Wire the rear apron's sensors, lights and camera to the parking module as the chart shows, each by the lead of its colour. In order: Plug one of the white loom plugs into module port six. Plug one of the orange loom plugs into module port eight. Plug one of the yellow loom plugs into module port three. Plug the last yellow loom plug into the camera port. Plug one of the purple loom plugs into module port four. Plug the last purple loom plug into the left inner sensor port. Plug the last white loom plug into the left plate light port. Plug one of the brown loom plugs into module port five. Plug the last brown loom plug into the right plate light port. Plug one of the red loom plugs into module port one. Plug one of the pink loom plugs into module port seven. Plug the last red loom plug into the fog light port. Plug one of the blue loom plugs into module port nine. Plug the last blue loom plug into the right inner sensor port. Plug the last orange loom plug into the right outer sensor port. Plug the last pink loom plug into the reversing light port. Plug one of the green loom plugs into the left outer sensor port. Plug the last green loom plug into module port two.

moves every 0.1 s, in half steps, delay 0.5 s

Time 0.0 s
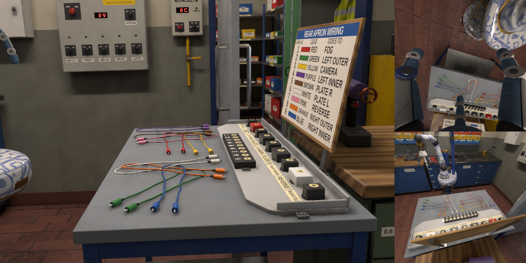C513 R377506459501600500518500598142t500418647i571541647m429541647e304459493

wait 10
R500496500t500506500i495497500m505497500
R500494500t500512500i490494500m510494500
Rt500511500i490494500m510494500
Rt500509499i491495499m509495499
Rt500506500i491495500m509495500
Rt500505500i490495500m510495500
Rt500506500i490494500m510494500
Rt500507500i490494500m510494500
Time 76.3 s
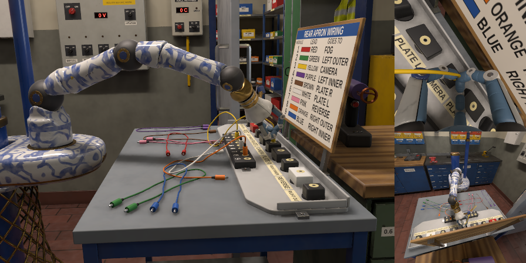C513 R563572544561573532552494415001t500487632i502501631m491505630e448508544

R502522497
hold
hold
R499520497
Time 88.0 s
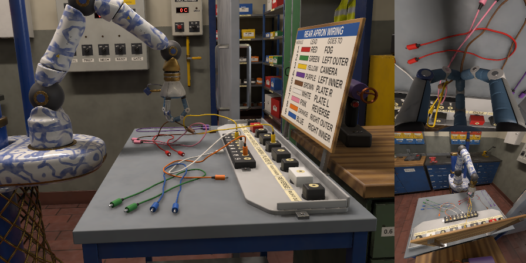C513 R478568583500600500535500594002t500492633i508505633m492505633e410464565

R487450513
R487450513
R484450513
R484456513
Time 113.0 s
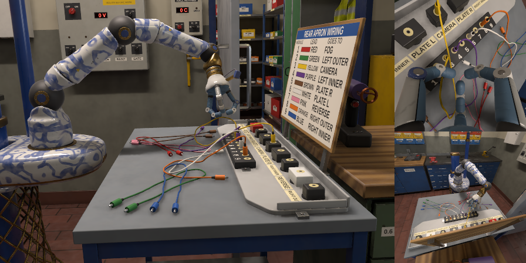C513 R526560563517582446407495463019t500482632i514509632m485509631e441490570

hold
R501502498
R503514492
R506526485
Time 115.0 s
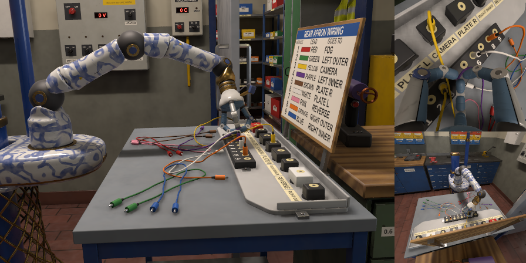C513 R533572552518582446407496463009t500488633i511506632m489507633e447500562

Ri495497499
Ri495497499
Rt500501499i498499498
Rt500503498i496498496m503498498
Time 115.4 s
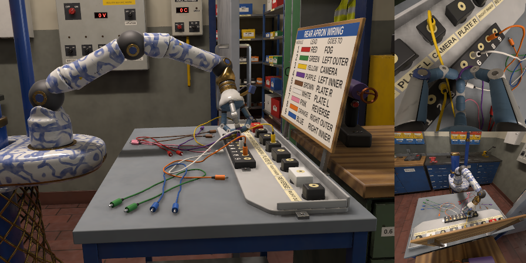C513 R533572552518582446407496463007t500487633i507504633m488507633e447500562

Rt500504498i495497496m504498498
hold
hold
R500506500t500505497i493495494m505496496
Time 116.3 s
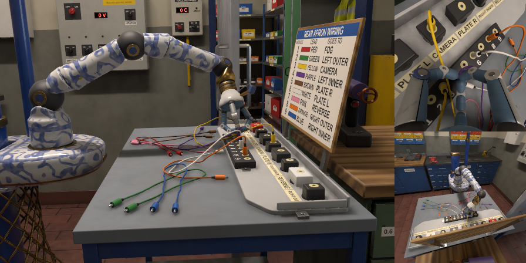C513 R534572552518582446407496463003t500488632i504503633m491507631e447500562

R507524493
R509524497
R507518505
R503518507
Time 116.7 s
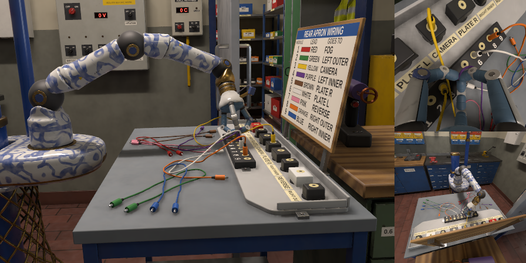C513 R533574552519582446407497463001t500489630i504503631m493506630e447500562

R499518504
R496518502
R498518499
R502518497
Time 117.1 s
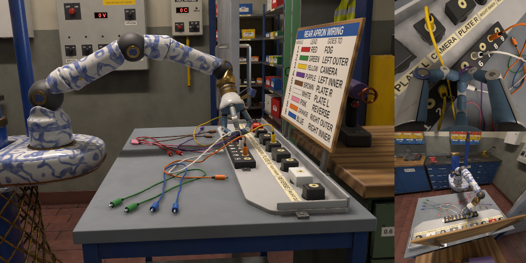C513 R534575551518582446407496463001t500490630i504504631m494507630e448502562

R504518498
hold
hold
R502508501t500506498i489492493m505493495
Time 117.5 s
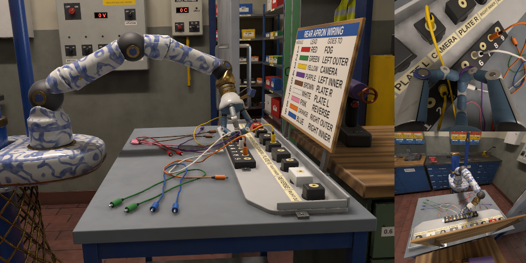C513 R533575551519582446407497463001t500490630i504504631m494507630e447501562

R502498501t500504499i491494495m503494497
R502496501t500503499i493494496m502495498
R502496501t500503499i493495496m501496498
Rt500500499i498497497m499498498
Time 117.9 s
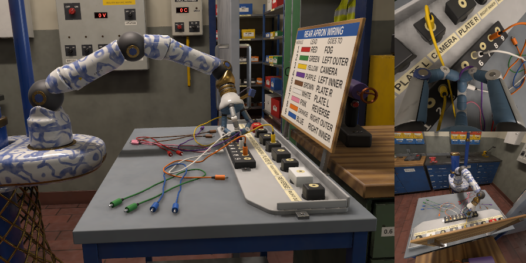C513 R534575551519582446407497463001t500490630i504504631m494508630e448501562

Rt500495500i507502499m494501500
Rt500491501i512506500m491503501
Rt500492502i513506501m490503503
Ri510505501m492502502
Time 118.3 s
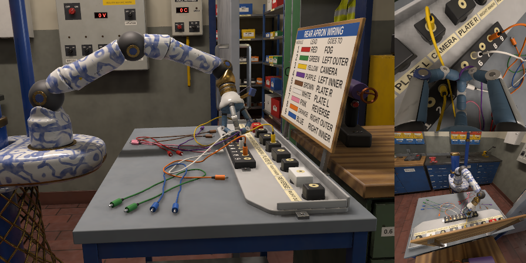C513 R534574551518582446407496463001t500489631i504504632m493507631e447501562

Ri504502500
hold
R501500498m499500500
Rm501500500
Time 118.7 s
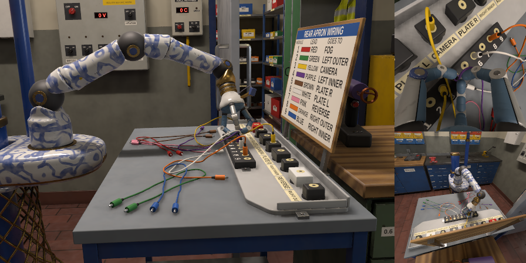C513 R534574551518582446407496463018t500481632i514508632m486509632e447501562

R498496503
R486480520
R473464540
R451460558
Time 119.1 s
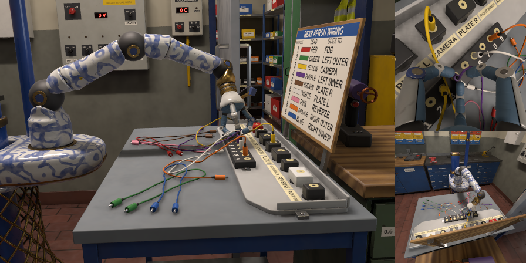C513 R534574551518582446407496463025t500480633i518510632m481510633e447501562

R434466571
R430474571
R437484564
R462492537501500503500
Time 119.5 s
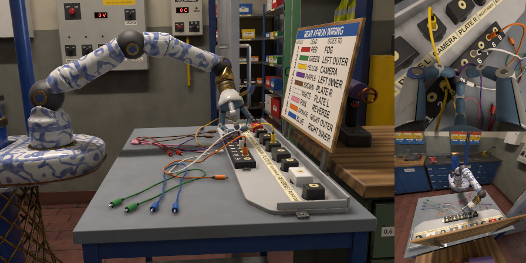C513 R531570556519582446407496463025t500480633i518510632m482510633e445497564

hold
R500500500
hold
hold
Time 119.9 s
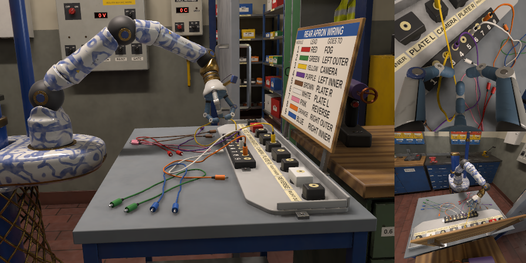C513 R517564570519582446407497462025t500480633i518510632m482510633e438486568

R492494529e502504508
R486488560501504498500e503508524
R486490585507514493500
R489494594515528486500
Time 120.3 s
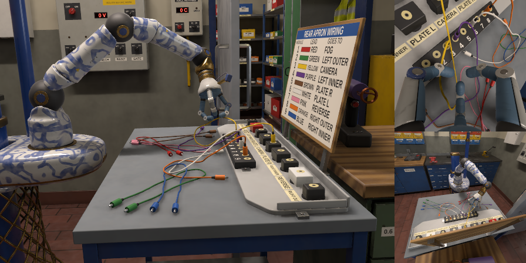C513 R516564572518582446407496462025t500480633i518510632m482510633e437486569

R490498593524546480500
R492498589530560474500
R494500583532568474500
R494502580534574475500
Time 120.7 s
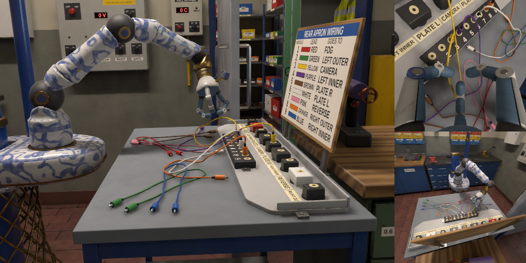C513 R513562583518583447406499467025t500480633i518510632m482510633e437487573

R494502576533578476500
R495502572532578481500
R495504572531580483500
R495506572531582487500
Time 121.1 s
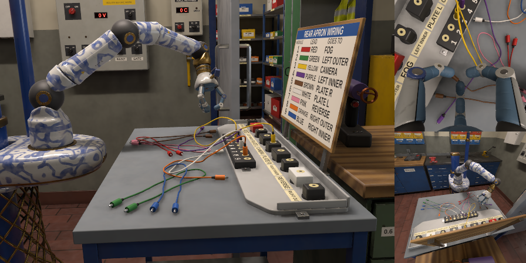C513 R512562603513590458402519509025t500480633i518510632m482510633e439491582

R494508576530582491500
R496512577527580496500
R495518581523574499500
R494524580519564501500
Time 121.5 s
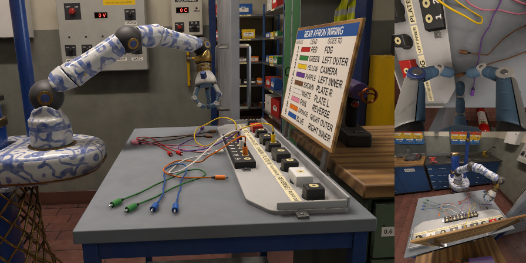C513 R510563620508596475429523566025t500480633i518510632m482510633e440496588

R494534573516548501500
R496542563511530502500
R498544542504516501500
R500542522
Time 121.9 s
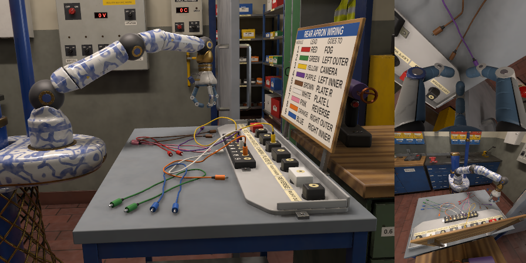C513 R509565638502600492480508598025t500480633i518510632m482510633e441504596

R500524507
hold
hold
hold
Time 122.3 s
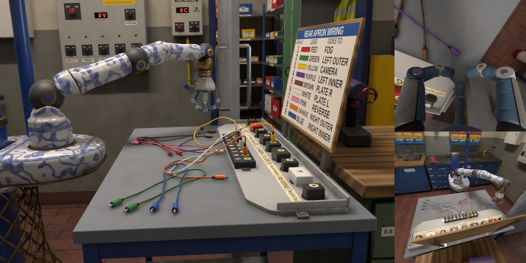C513 R508574651499600499506501600025t500480633i518510632m482510633e442516604

hold
hold
R493510478500492500500
R488522458502482501500
R484528445503470499500e507434432
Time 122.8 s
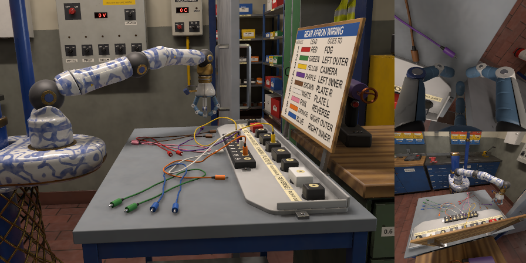C513 R508577652500600500506500600025t500480633i518510632m482510633e442518605

R483536447501462498500
R483538454500468500500
R487538462502480501500
R494534477
R498526489
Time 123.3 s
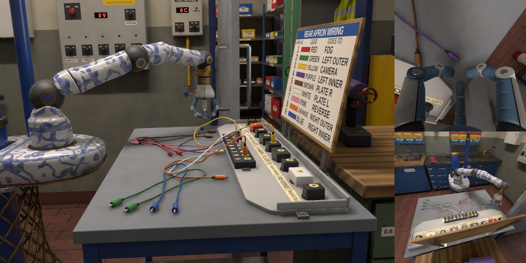C513 R506581646500600500497500600025t500480633i518510632m482510633e443506595

R498514496
hold
R499506502499500502500i500500501
hold
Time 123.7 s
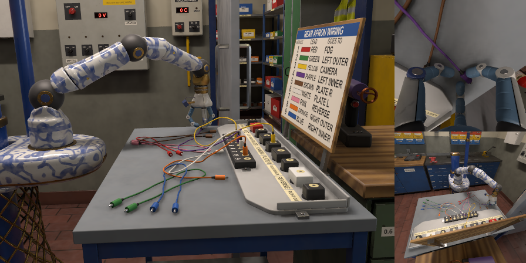C513 R503589637500600501477499597025t500480633i518510632m482510633e444502587

hold
Rm500500501
R500504500t500502501i498499501m502499501
Rt500504501i496498501m504498501
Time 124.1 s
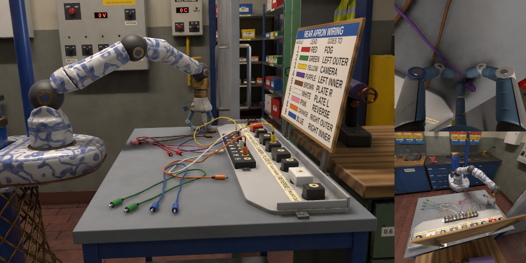C513 R503591637500600501477499597024t500481632i518510632m483510632e444502587

hold
Rt500504500i496498500m504497500
R499504502t500504500i496498500m504497500
Ri496498500m504498500
Rt500504500i496498500m504498500
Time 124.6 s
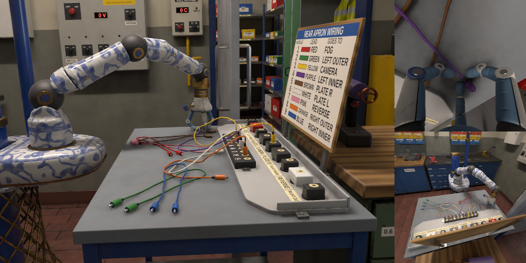C513 R503591637500600501477499597022t500482632i516509632m484510632e444502587

Rt500504500i496497500m504498500
Rt500504500i501500500m504498500
R500504500t500504500i501500500m499501500
Rt500505500m499501500
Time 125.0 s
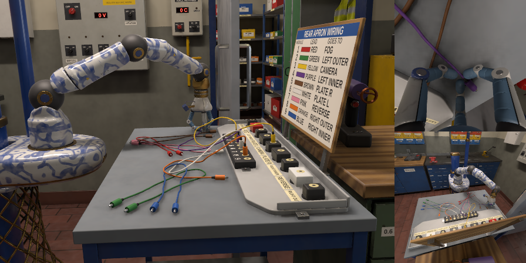C513 R503591637500600501477499597011t500487632i512507632m489506632e444502587

Rt500505500
Rt500505500
Rt500505500
Rt500501500i500498500m501500500
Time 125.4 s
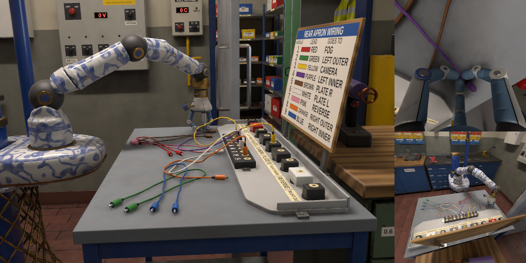C513 R503591637500600501477499597006t500490633i511507633m491504633e444502587

Rt500502498i496496498m504498498
Ri496496497
R499498502
R499492502
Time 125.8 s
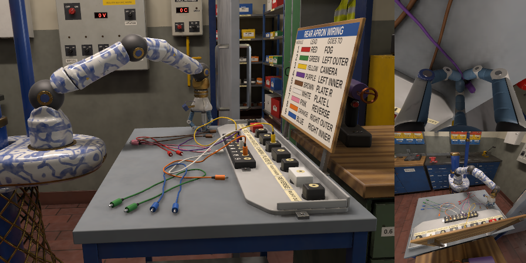C513 R503591636500600501477499597004t500495633i511508633m490505632e444502587

R499482502
R500476500t500502499i498497499
R500468500
R502464501
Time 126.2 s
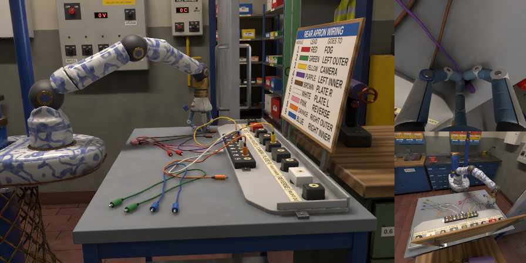C513 R503591636500600501477499597002t500495632i510508632m491505632e444502587

R500476500
hold
hold
hold
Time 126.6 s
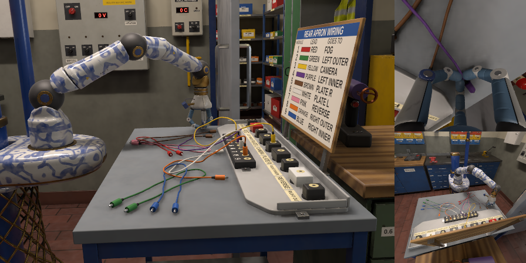C513 R503587637500600500477499597003t500495632i511508633m491505632e443500586

R499464494
R496428488501504498500
R491412470502518497500
R488414451505534493500
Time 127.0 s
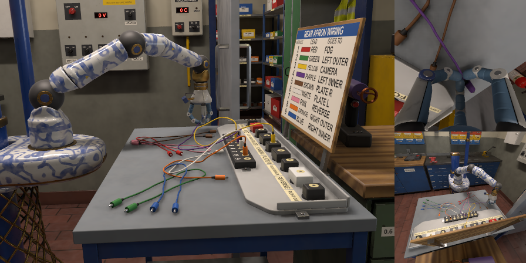C513 R503583637500600501477499597003t500495633i511507633m491505632e442499586

R487430431511554491500
R488450419516572491500
R493468418520582492500
R498480421523586491500
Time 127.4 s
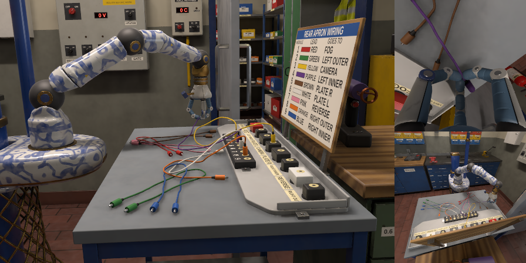C513 R502573635501600501480499598003t500495633i511507633m491505632e439492583

R506486427526586494500
R515490432529584496500i497497498
R526494440533584498500
R533494448536584500500t500503498i496497497m503498498
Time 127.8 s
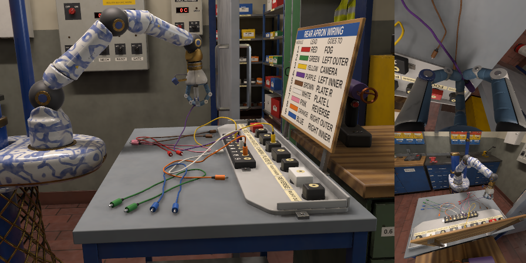C513 R500559620510599509524489596003t500495633i511507633m491505632e426475571

R541494458539582503500
R548494465541580504500
R551494474544578506500
R554494481548578508500
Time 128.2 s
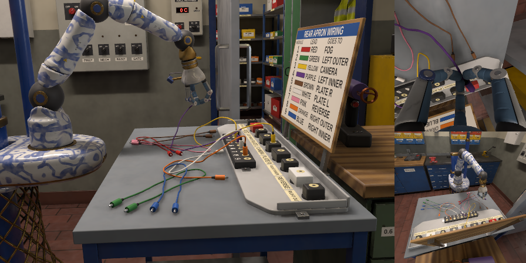C513 R503556605524595519575470559003t500495633i511507633m491505632e417468564

R557494488549574509500
R558492493553572512500
R560494497554570513500
R562494498556568514500
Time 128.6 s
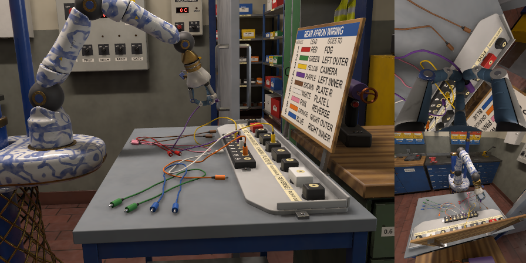C513 R513555596536589529593464493002t500495632i510508633m492504632e417468561

R564494502559566516500
R569496506562564518500
R574498509566560521500
R580502511566558521500
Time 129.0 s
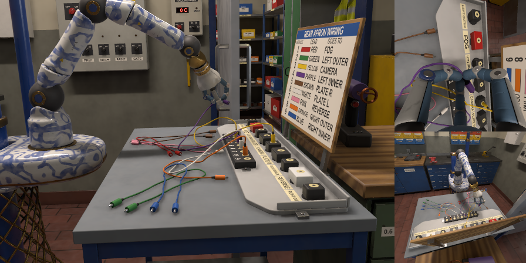C513 R525553594547580538575487435002t500495632i510508633m492504632e422472558

R585508514561550520500
R587514518555542518500
R581526519541530514500
R571534517529520508500
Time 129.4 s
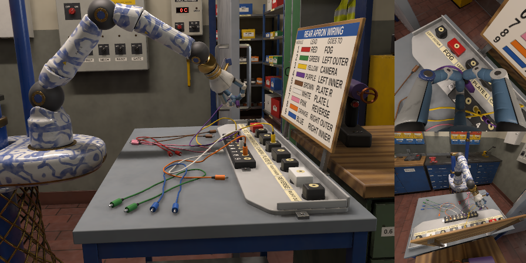C513 R540552594558568545534531411002t500495632i510508633m492504632e431479556

R553536514515510503500
R534534511
R515520506501500498500
Ri497497498m503499499
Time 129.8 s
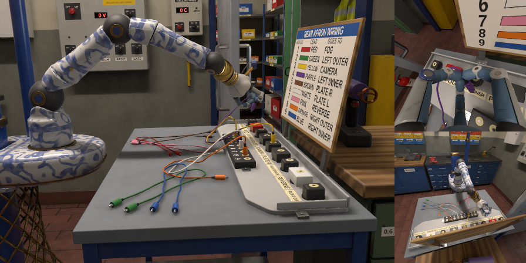C513 R558554597565557551496569428002t500495632i510508633m492504632e443493558

Rt500502499m502499499
hold
hold
R491510492
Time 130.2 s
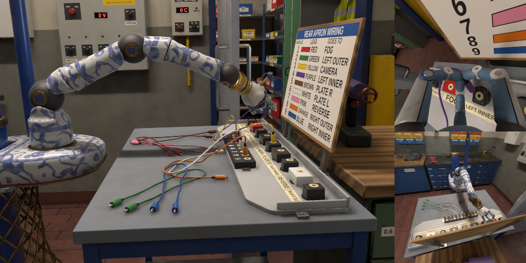C513 R568562600566554552489576435002t500495632i510507633m492504632e449505560

R484520484
R486522488
R493522500
R497524508500500500500
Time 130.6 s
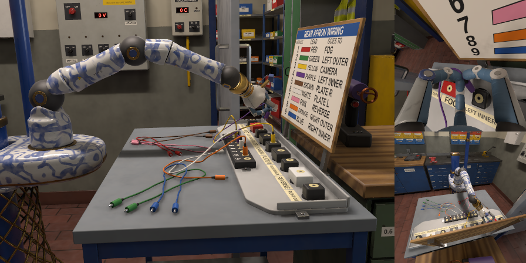C513 R569562600567553552489576436002t500495633i511507633m492504632e449505560

R497524508
R494514501497500505500
R491504496491500513500
R488496492485500519500
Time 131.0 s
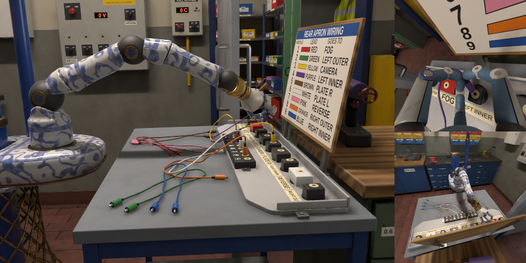C513 R566566598567553552490576436002t500495633i511507633m492504632e449504557

R485492490483500522500
R483492486480500525500
R481494485480500525500
R482496488481502524500
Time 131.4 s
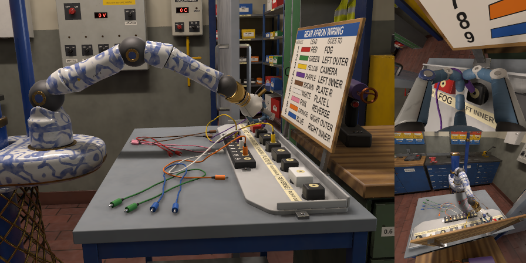C513 R565570598565556551488574434002t500495633i511507633m492504632e449504559

R485498490484502520500
R492500494489500512500
hold
R498500499
